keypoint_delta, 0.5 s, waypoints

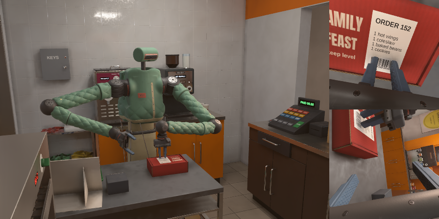R -229 609 1798, 72 27 -65, 16 -96 -22, 110. L -29 682 1788, 0 100 0, -96 0 -26, 26. Base. Camera 775, 0 19 98, 100 2 0

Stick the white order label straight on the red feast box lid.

R501500502498500497497500497 L499481506500501501500501501 B500500501
